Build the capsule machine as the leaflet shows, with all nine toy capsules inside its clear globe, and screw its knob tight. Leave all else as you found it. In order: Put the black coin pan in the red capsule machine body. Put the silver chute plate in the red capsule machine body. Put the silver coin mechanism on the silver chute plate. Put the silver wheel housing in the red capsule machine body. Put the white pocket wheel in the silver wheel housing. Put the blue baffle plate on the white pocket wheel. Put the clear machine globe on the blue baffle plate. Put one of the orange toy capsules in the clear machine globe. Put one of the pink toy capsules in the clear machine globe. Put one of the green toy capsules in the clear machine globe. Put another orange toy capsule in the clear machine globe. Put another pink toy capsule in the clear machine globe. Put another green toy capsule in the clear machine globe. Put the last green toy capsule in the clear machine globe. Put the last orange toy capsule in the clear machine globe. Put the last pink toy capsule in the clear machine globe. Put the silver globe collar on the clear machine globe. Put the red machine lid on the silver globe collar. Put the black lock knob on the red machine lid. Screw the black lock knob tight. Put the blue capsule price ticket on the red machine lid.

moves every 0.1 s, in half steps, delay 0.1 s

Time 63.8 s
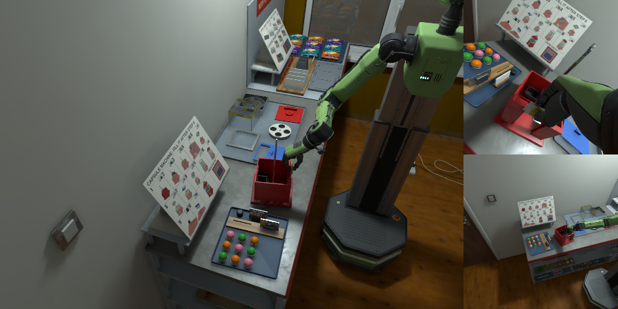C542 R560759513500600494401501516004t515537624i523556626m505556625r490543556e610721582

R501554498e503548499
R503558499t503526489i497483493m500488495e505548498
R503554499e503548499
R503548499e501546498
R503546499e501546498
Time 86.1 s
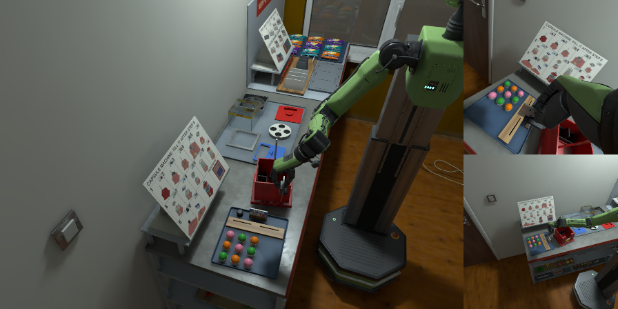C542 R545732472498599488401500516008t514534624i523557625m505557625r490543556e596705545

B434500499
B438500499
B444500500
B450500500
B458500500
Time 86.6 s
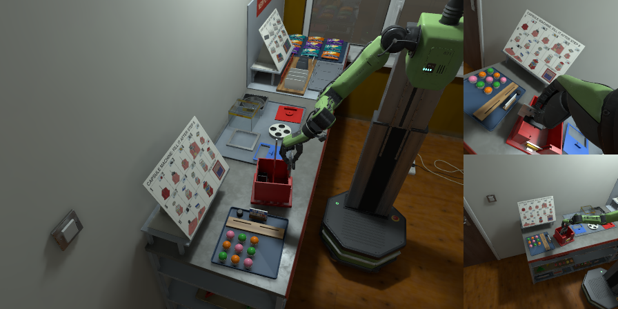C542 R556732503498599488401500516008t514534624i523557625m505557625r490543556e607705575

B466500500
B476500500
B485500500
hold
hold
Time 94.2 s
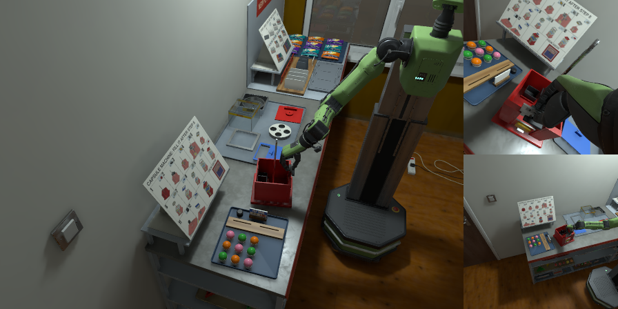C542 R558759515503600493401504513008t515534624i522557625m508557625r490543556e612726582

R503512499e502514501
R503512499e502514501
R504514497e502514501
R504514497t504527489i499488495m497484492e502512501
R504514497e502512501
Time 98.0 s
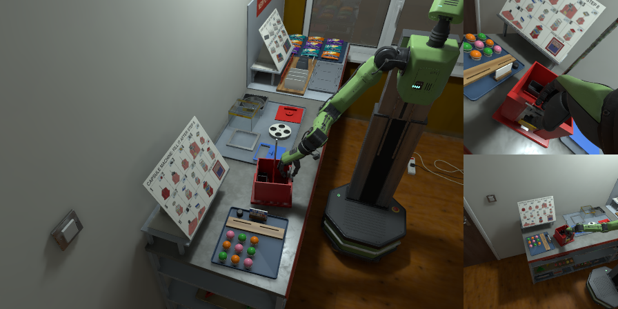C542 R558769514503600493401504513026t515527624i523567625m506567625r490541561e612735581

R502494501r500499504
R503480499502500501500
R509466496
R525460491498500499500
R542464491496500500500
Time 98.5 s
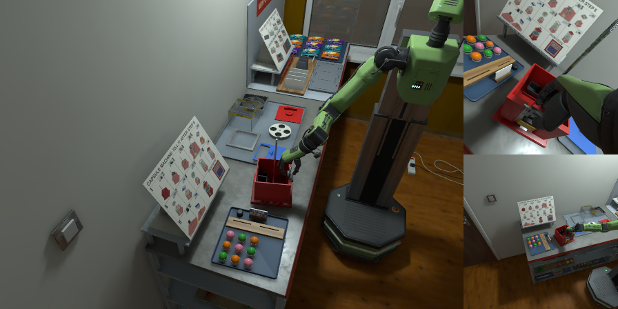C542 R560764514503600494401504513026t515526624i524567625m506568625r490540565e611734581

R552468488492498498500
R555476487492498498500
R547482490493498496500
R532488493495500497500
R517494494
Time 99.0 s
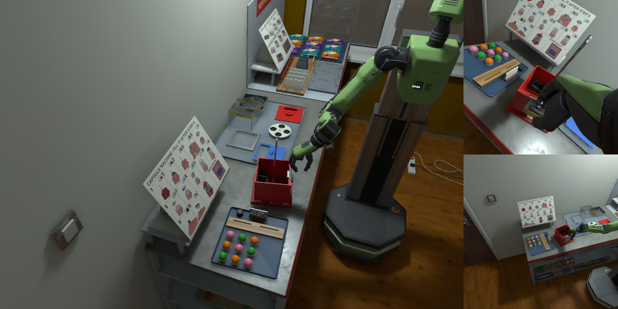C542 R572757511505599487401506512026t515526624i524567625m506568625r490540566e615737581

R506498497
hold
hold
B501500499
B503500497
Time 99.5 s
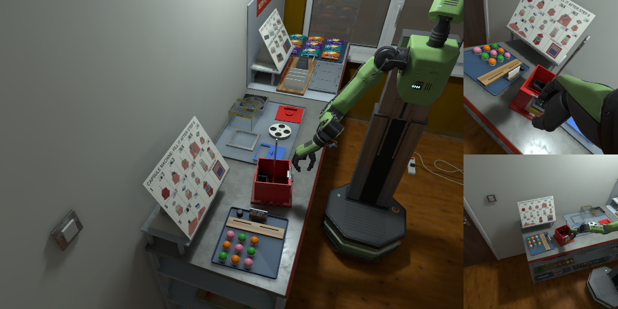C542 R573757511505599486401507512026t515526624i524567625m506568625r490540566e615737580

B505500496
B504500496
B502500493
B500500485
B500500474
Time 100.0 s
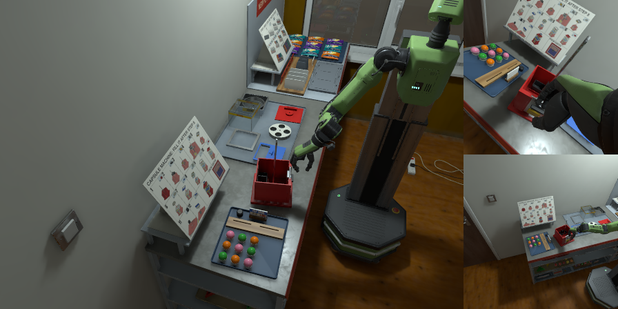C542 R571757513505599486401507515026t515526624i524567625m506568625r490540566e614737581

R500500504 B500500462
B500500452
B500500443
B500500436
B500500429
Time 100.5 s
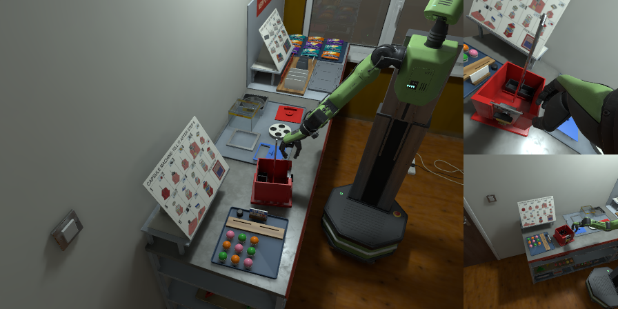C542 R559757539502599486406507532026t515526624i524567625m506568625r490540566e614737599

B500500424
R499500502 B500500420
B500500418
B500500417
B500500419
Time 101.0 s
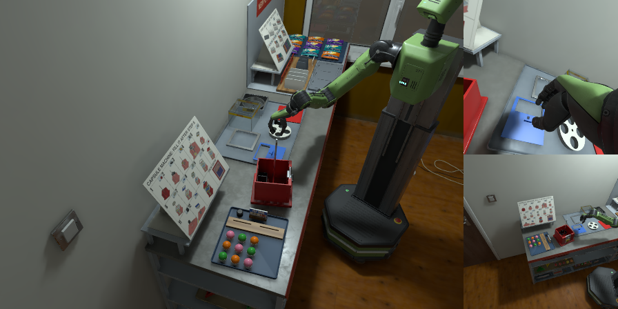C542 R550757585498599486419507558026t515526624i524567625m506568625r490540566e620737626

B500500421
B500500426
B500500431
B500500438
B500500446
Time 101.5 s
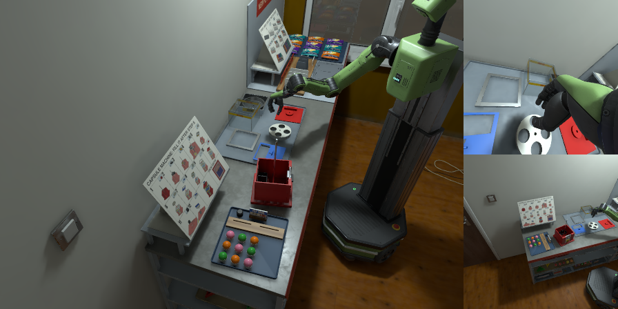C542 R554757628495599487437507577026t515526624i524567625m506568625r490540566e632737649

R501498498 B500500456
B500500466
B500500477
R498500499 B500500488
R499500497
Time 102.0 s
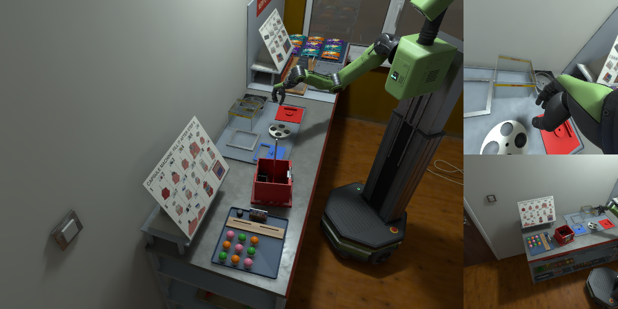C542 R559757645493599487446507584026t515526624i524567625m506568625r490540566e639737657

hold
hold
hold
R499500502500502500500t500499500i500501500m501501500
R497502510500508500500t500490500i500510500m501509500
R494502522500516500500t500483500i500517500m500516500
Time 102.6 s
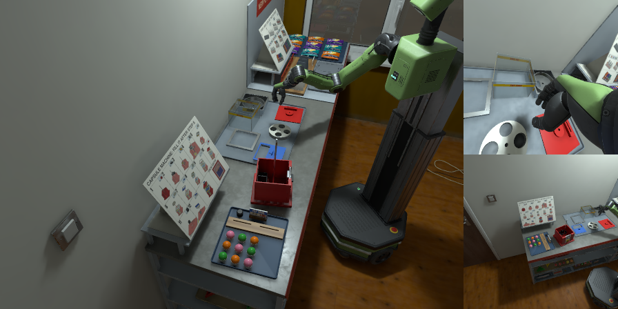C542 R559757645493599487447507584028t515526624i524568625m506569625r490540566e638737657

R492504535499526502500m500514500
R488506542497532501500
R488506546497534501500
R487506548499534502500
R489506549498536503500
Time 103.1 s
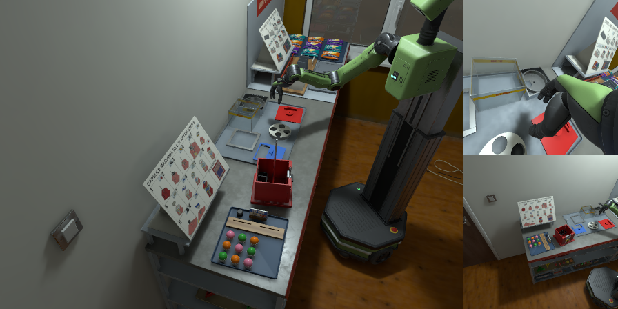C542 R556758654489599487469509595060t515509624i524584625m506584625r490540566e635733660

R491506548498536503500
R491504548499536502500
R491506545499536502500
R491506545498536503500
R492504546498536503500
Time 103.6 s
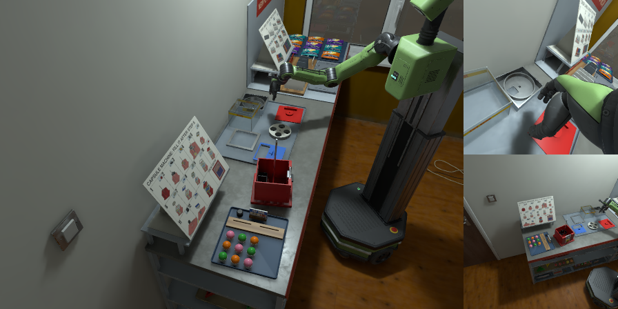C542 R552760666483598490501510599060t515509624i524584625m507584625r490540566e630729661

R492504546499536502500
R493506544499534502500
R493506544500534504500
R495504545500536504500
R495502545500536504500
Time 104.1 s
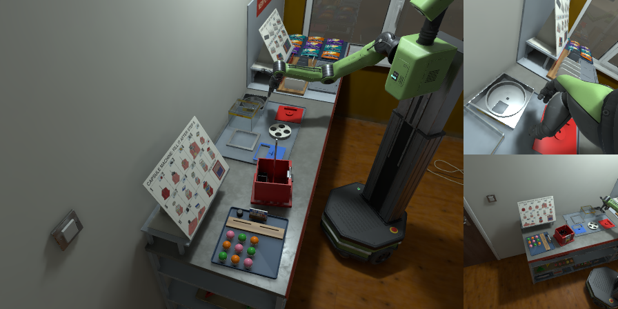C542 R550762678478597495532512594060t515509624i524584625m507584625r490540566e625724662

R496504544500536504500
R497504542500534504500
R497504542500534504500
R499502543500534504500
R501502544499536506500
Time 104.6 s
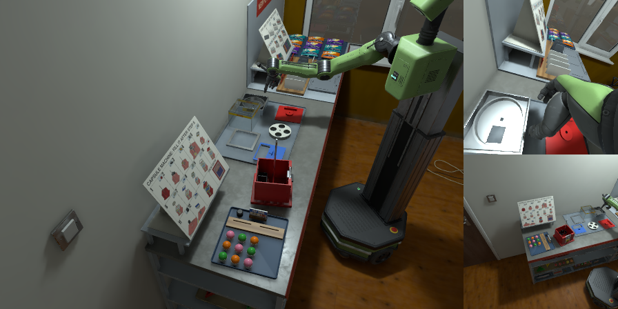C542 R549763690474596502560515579060t515509624i524584625m507584625r490540566e619717662

R502502542499536506500
R504502539499534506500
R503502536499530506500
R504500530499526506500
R505500524500520504500
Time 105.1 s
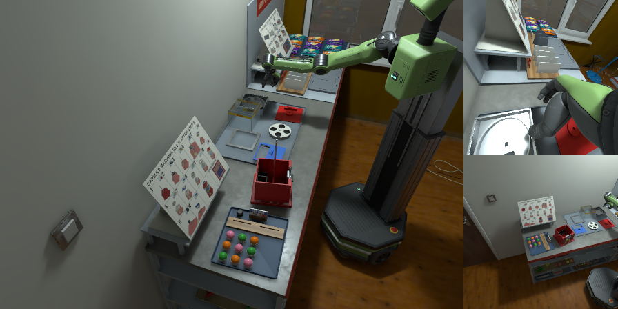C542 R549763701470595509580520557060t515509624i524584625m507584625r490540566e614709662

R504500518500514504500
R501500510499508502500
hold
hold
hold
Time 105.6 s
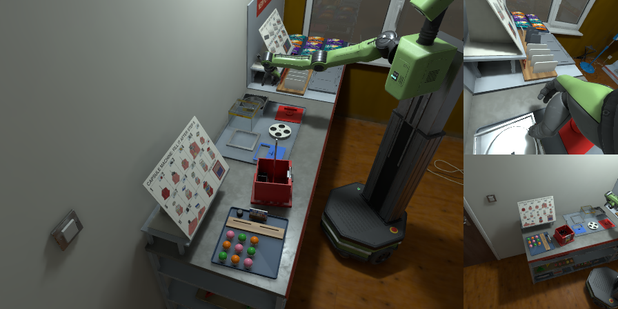C542 R549763704469594511584522549060t515509624i524584625m507584625r490540566e612706662

hold
hold
R502500501
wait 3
R500504500
R500516500e500518500
R498532499e500536500
R498548499e500548500
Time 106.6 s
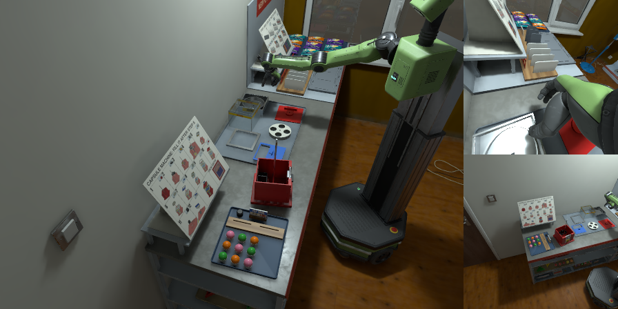C542 R550767704469594511584521549060t515509624i524584625m507584625r490540566e612710662

R500554500e501548498
R500556500e501546498
R500548500e500546500
R500542500e500546500
R500534500e501546503
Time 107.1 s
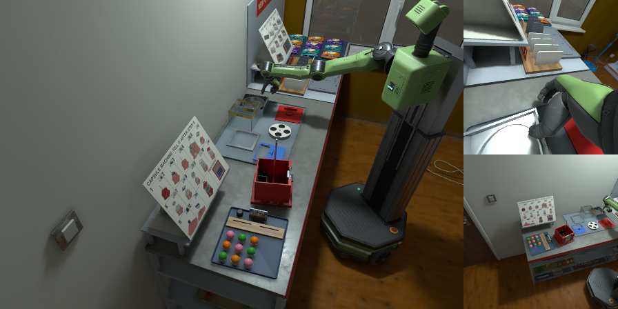C542 R550780705469594511584522550060t515509624i524584625m507584625r490540566e612723662

R500520500e501528503
R500504500
hold
hold
hold
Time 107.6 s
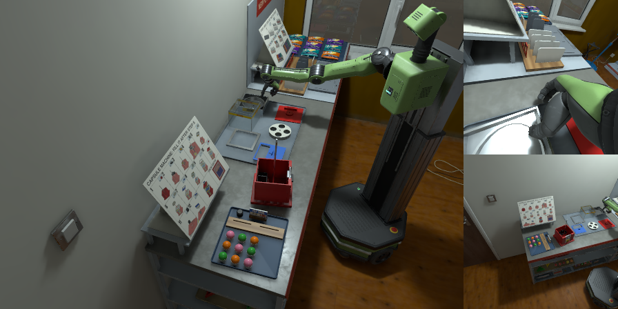C542 R550783705469594511584521549060t515509624i524584625m507584625r490540566e612726663

R488514500501500507500
R480528503500498512500
R485538503499498511500
R495542502
R500538500498500503500
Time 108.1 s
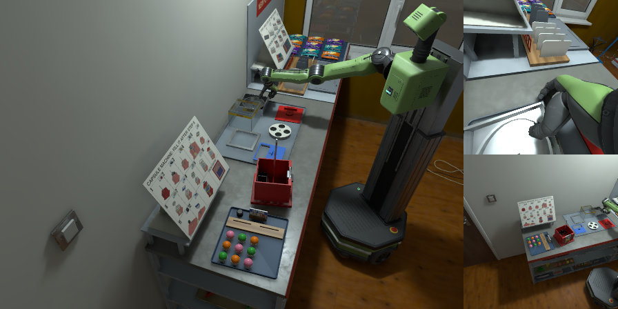C542 R547790705463592511582527550060t515509624i524584625m507584625r490540566e611725661

R500530500498500503500
R500516500
hold
Rt500506500i499495500m500495500
Ri499495500
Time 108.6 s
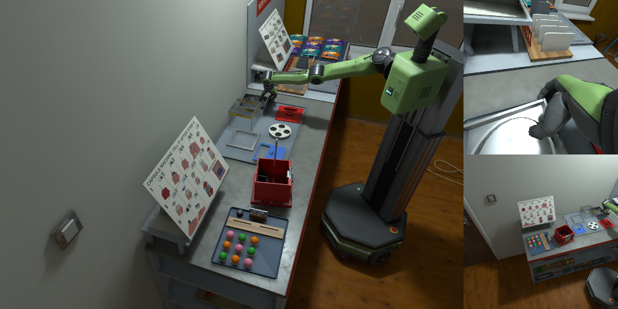C542 R547793705462592510582529550058t515510624i524583625m507583625r490540566e611725660

Rt500505500i499494500m500495500
Rt500504500i500495500m500495500
R497504498t500504500i500495500m500495500
Rt500504500i500496500m500501500
Rt500504500i500495500m500501500
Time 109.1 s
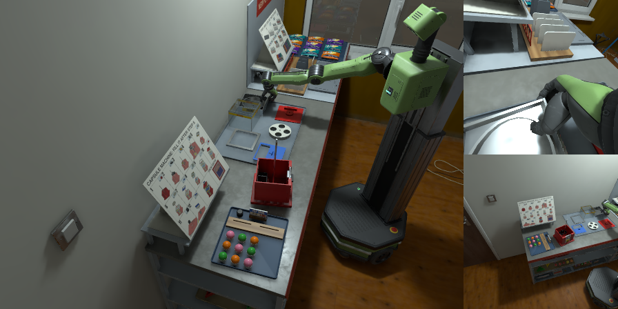C542 R547794705462592510582529550043t515518624i524575625m506577625r490540566e610725660

Rt500504500i500501500
Rt500504500i499498500m500497500
Rt501517496i499492498m500491498r500500498
Rt502528492i498484497m499485496r500500497
Rt503532490i498483496m499483495r500500497
Rt502532489i498482496m500482495r500500497
Rt503532489r500500497
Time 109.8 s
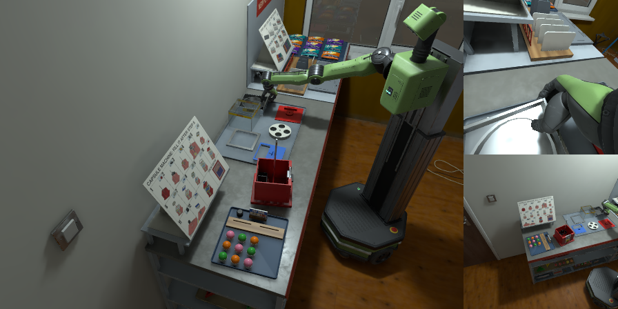C542 R547794705462592510582529550037t515522624i525573625m505575625r490540562e610725660

Rr500500497
Ri497482495r500501497
hold
hold
Rm501486496r500501498
hold
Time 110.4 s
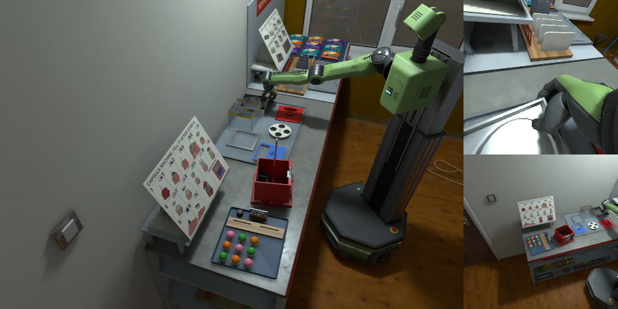C542 R547794705462592510582528550036t515523624i526573625m505574625r490542557e610725660

R496502503501498503500
hold
hold
R497502501499500502500i496481495r500501499
R497500501
R498494499e498492499
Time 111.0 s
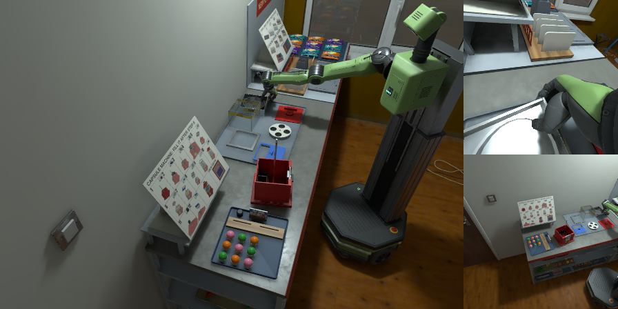C542 R547794705462592510582529550035t515523624i526573625m505574625r490543556e610725660

R498482499e500480500
R496466500e498466499
R497452501e499458502
R498440499e499452502
R498440499e499450502
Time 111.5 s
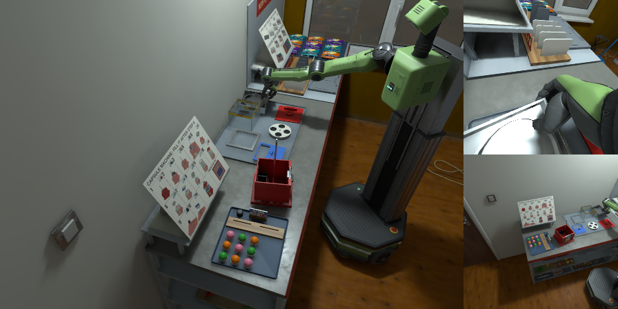C542 R547785705462592510582528550036t513523624i526573625m505575625r490543555e611717660

R498446499t507531489i495480494m501485495e497450501
R500450500e497450501
R498448499e497450501
R498452499e497450501
R498450499e497448501
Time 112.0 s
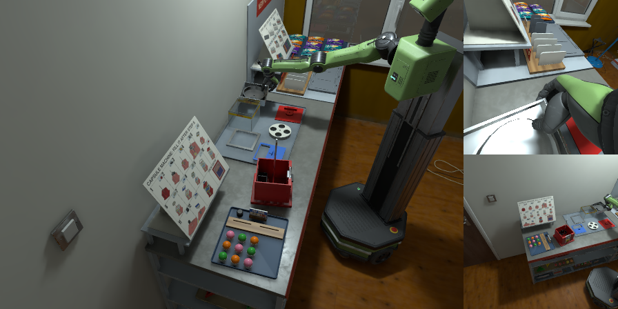C542 R547772705462592510582528550036t514523624i525573625m505574625r490543555e611704660

R498452499e496448500
R498450499e497450501
R500454500498500503500e498450499
R500460500e497450498
R498472499e497460498
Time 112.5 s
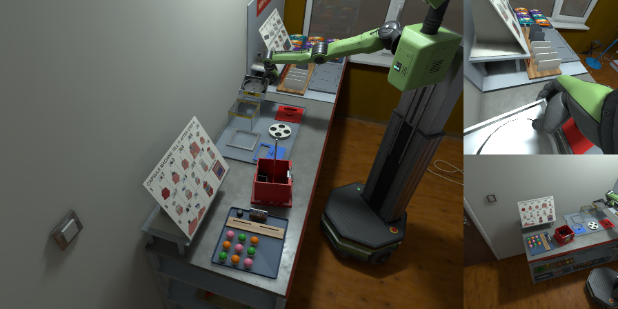C542 R547760705462592510582528550036t514523624i525573625m505574625r490543555e611692660

R498484499
Re498494499
Re499504502
Rt507531489e499510502
Re499508502
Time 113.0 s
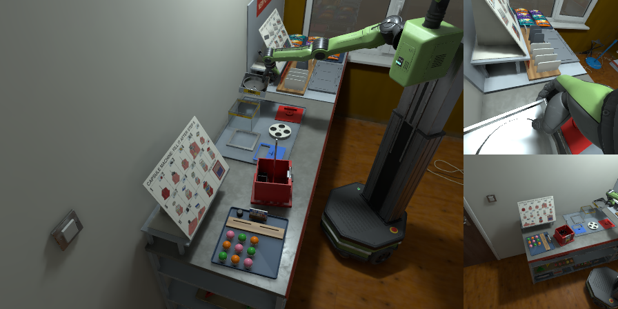C542 R547759705462592510582529550036t515523624i525573625m505574625r490543555e610688660

R498496499498500503500
Re498498499
R500494496
R499488481501496498500e505520498
R495472463502490492500e513536498
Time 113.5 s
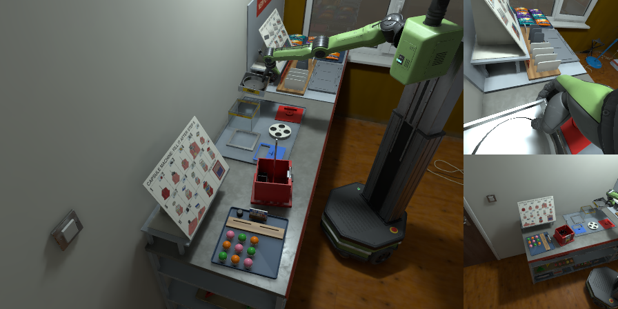C542 R547757704462592509581529551036t516523624i525573625m505573625r490543555e611687659

R491456442500484491500
R484436434498480495500e513530493
R479422435499474497500
R477416443497468501500
R469402462497464505500e498494503
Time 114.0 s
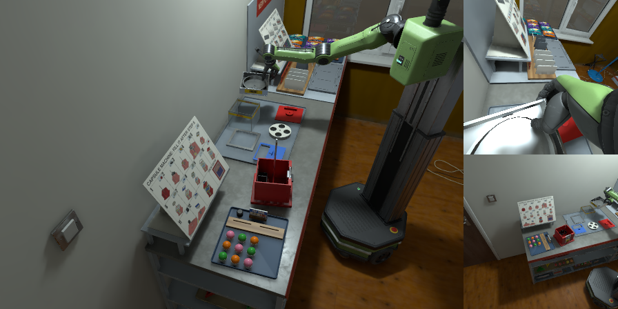C542 R544741688467594503571523567036t516523624i525573625m505573625r490543555e615694658

R470404472495464504500
R475406484496464503500
R472400493498464503500e485468510
R478408502502464505500
R484428505503474506500t503532489i496479494m501487496e497472510
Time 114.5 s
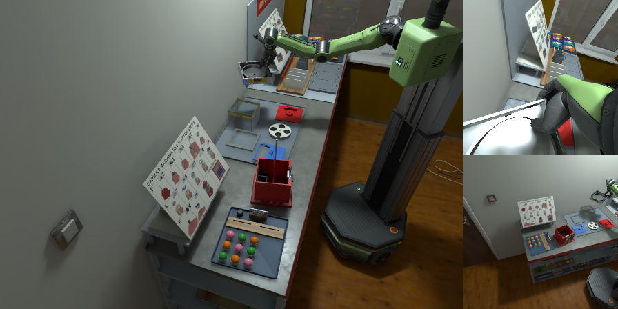C542 R538717685466594493545523586036t517523624i525573625m505573625r490543555e613691662

R495468502502488505500e501484503
hold
Re497498496
Re497492496
hold
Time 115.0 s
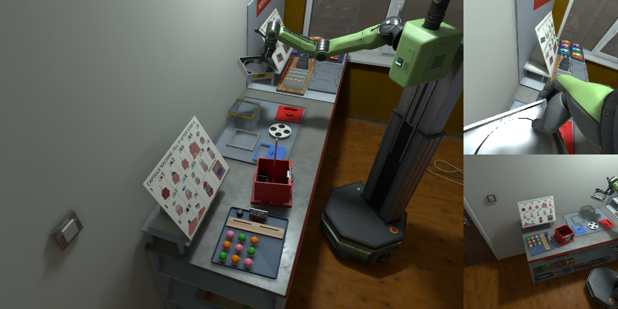C542 R537714685465593492540523589035t515523624i525573625m505573625r490543555e613691663

hold
R497484498499496502500
R494468499500490504500
R495450502506484510500
R501442503514482517500e517504523
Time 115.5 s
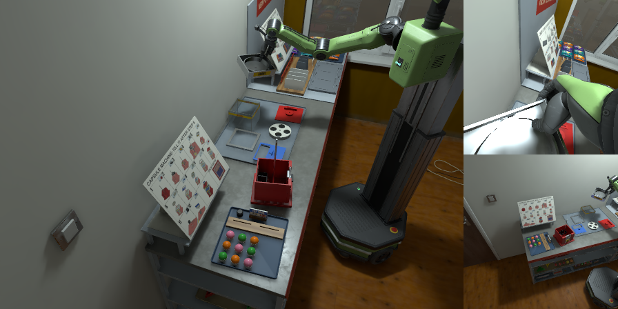C542 R537708686463592492534521592035t515523624i525573625m505573625r490543555e613691664

R511442501517484519500e526504528
R513446498517488519500e527500526
R515464494512492516500e522504522
R510472494509494512500
R503484495t508531489i496479494
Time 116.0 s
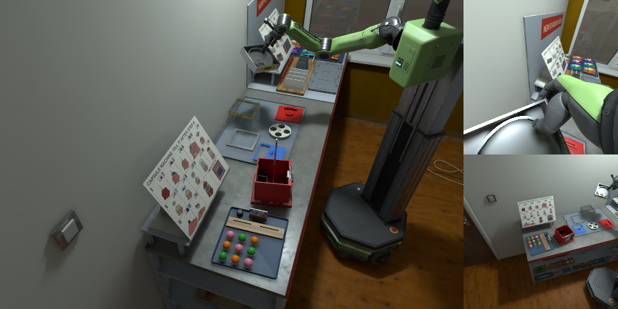C542 R540697686451587502523510597035t513523624i525573625m505574625r490543555e619693671

R500492496
hold
hold
hold
B500500505
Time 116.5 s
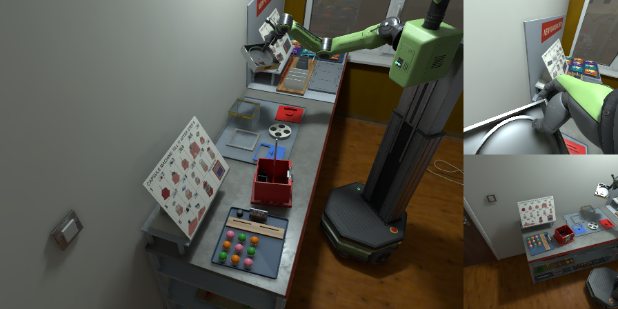C542 R540697686450587503522510597035t514523624i525573625m505573625r490543555e619693671

B500500515
B500500527
R497496494 B500500538
R496496491 B500500548
B500500557
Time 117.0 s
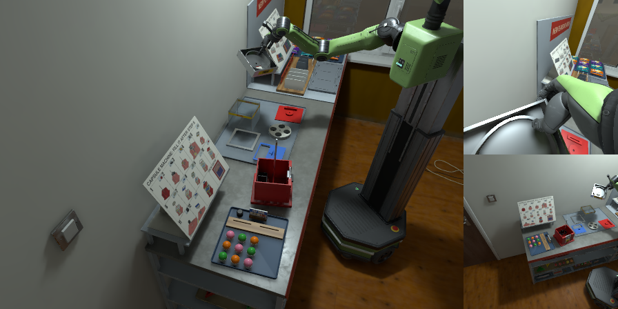C542 R531696668450587497512510599035t514523624i525573625m505573625r490543555e611693661

B500500565
B500500571
Rt508532489m502487496 B500500576
R499496493 B500500580
B500500582
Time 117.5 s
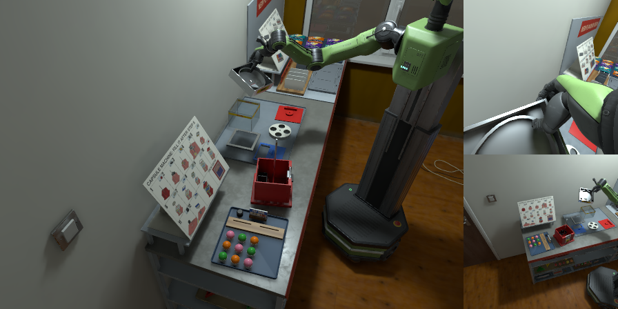C542 R517697618453587484486510598035t515523624i525573625m506573625r490543555e597693633

B500500582
B500500581
R502496497497498501500 B500500579
B500500574
B500500568
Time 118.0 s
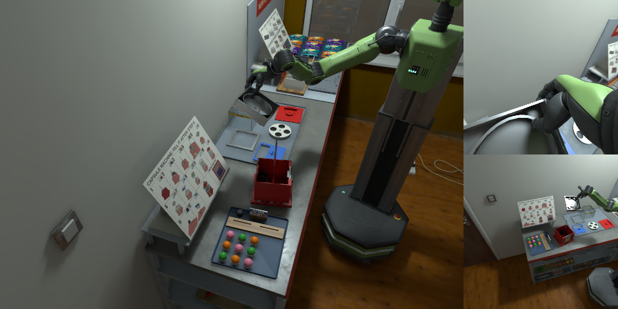C542 R518697562460587471458510590035t516523624i525573625m506573625r490543555e590693599

B500500561
R501494498496500500500 B500500553
Re499498497 B500500543
R500496500e501496503 B500500533
Re503484502 B500500522
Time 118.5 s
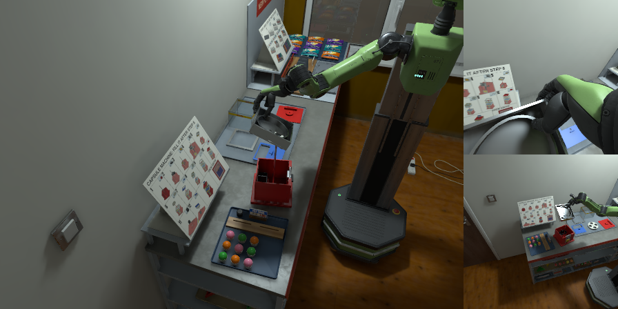C542 R527697527465587464442510581035t516523624i525573625m506573625r490543555e591694577

B500500511
R502498501498500499500e503494499 B494500503
Re503488502 B480500499
R500492500 B464500499
B452500499
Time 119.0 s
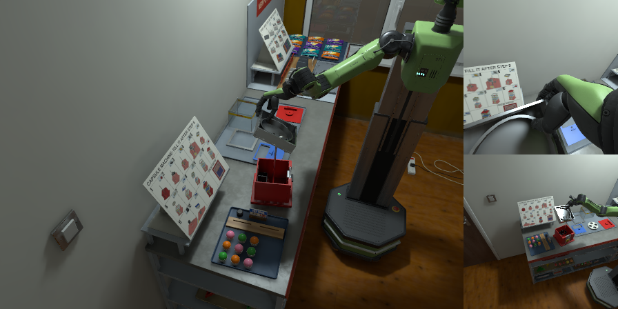C542 R530698530466587465441509580035t517522624i525573625m506573625r490543555e594694582

B447500500
B450500500
B462500500
B478500500
B493500505
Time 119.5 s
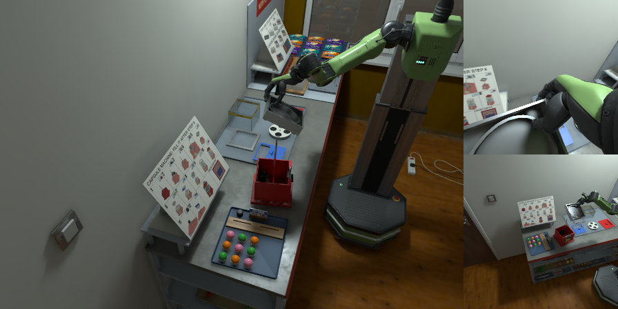C542 R539696553465586463441510580035t516523624i525573625m506573625r490543555e602694602

B501500520
B502500538
R505496491 B500500552
B500500553
B500500543
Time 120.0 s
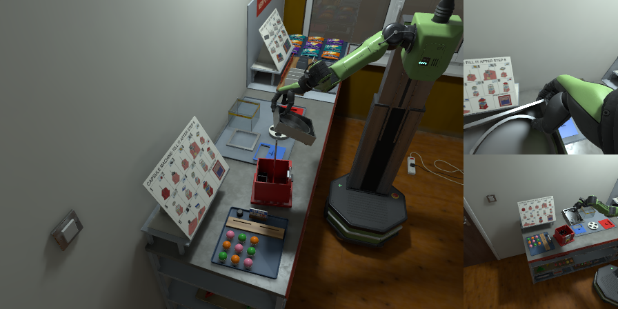C542 R549697528471587459431510571035t516523624i525573625m506573625r490543555e605694586

R501496498498500499500 B500500524
R498498499
R496496503
hold
hold
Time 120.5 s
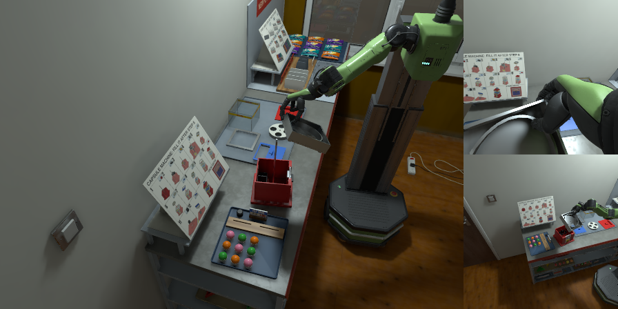C542 R553697521472587459428510569035t516523624i525573625m506573625r490543555e607694581

hold
hold
hold
hold
hold
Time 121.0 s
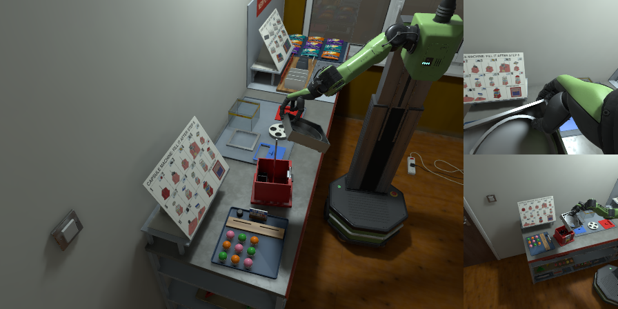C542 R553697521472587459428510569035t516523624i525573625m506573625r490543555e606694581

hold
R503498499498500499500
R502510501e500512500
R502526501i495478493m501488497e501528498
R501538498e499542497
